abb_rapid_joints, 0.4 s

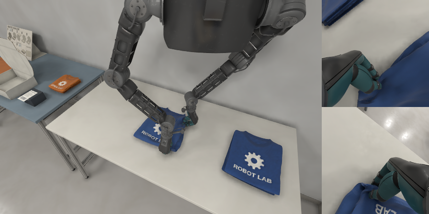R joints 2 30 -80 81 -4 -54 104, 136 -118 817, -42 17 -89, 84 -31 -45, 5, tips 14 29 126, 21 49 125, 5 49 126, -13 49 122. L joints -36 0 -50 63 -46 -51 147, -75 -20 816, -16 -47 -87, -30 -81 50, 0, tips 15 -34 125, 21 -49 125, 2 -48 126, -13 -47 121. Torso joints 700. Base. Camera 746 -105 1745, -72 -8 -69, -10 99 0
T_ROB_R: MoveAbsJ [2.2,29.6,-80.1,80.9,-4.1,-53.6,104.4], vmax, fine, tool0;
T_ROB_R: g_MoveTo 5.0;
T_ROB_R: Set_thumb [14.2,29.1,125.6];
T_ROB_R: Set_index [20.5,49.4,125.3];
T_ROB_R: Set_middle [4.6,48.9,126.1];
T_ROB_R: Set_ring [-12.5,48.6,122.4];
T_ROB_L: MoveAbsJ [-36.3,-0.4,-49.7,63.4,-45.5,-51.2,147.4], vmax, fine, tool0;
T_ROB_L: g_MoveTo 0.0;
T_ROB_L: Set_thumb [15.2,-34.1,124.9];
T_ROB_L: Set_index [21.1,-49.3,125.2];
T_ROB_L: Set_middle [2.0,-48.4,125.7];
T_ROB_L: Set_ring [-12.6,-47.0,121.2];
Set_torso [699.9];
Set_base [0.0,0.0,0.0];

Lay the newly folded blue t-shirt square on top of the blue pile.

T_ROB_R: MoveAbsJ [2.7,30.2,-79.9,82.1,-1.1,-53.9,102.4], vmax, fine, tool0;
T_ROB_R: g_MoveTo 0.0;
T_ROB_R: Set_thumb [20.2,75.2,103.6];
T_ROB_R: Set_index [18.9,27.9,114.1];
T_ROB_R: Set_middle [5.1,35.7,118.7];
T_ROB_R: Set_ring [-12.0,47.1,121.8];
T_ROB_L: MoveAbsJ [-37.2,1.2,-49.4,66.3,-43.3,-50.4,145.3], vmax, fine, tool0;
T_ROB_L: Set_thumb [20.1,-75.4,103.8];
T_ROB_L: Set_index [18.8,-28.3,114.1];
T_ROB_L: Set_middle [5.5,-36.5,117.9];
T_ROB_L: Set_ring [-12.6,-47.3,121.2];
